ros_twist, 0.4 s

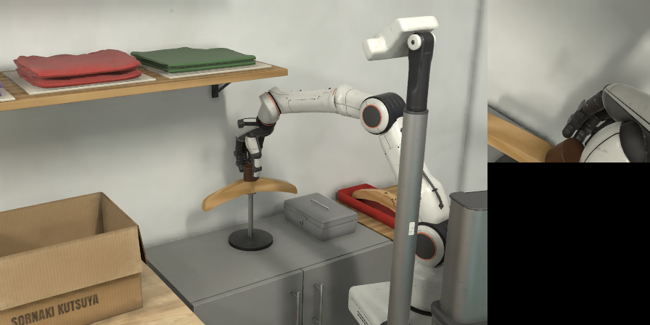R 708 341 271, -2 -1 -100, 97 26 -2, 64, tips 21 24 176, 30 109 178, 6 110 178, -18 110 173, -39 112 155. Base. Camera -1251 820 983, 92 -22 -32, -23 -97 -1

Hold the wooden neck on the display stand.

twist: {linear: {x: -0.002, y: -0.003, z: 0.001}, angular: {x: 0.02, y: 0.02, z: 1.04}}
gripper: {position: 0.063}
thumb: {thumb_x: 0.000, thumb_y: 0.000, thumb_z: 0.000}
index: {index_x: 0.000, index_y: 0.000, index_z: 0.000}
middle: {middle_x: 0.000, middle_y: 0.000, middle_z: 0.000}
ring: {ring_x: 0.000, ring_y: 0.000, ring_z: 0.000}
little: {little_x: 0.000, little_y: 0.000, little_z: 0.000}
cmd_vel: {linear: {x: 0.000, y: 0.000}, angular: {z: 0.000}}
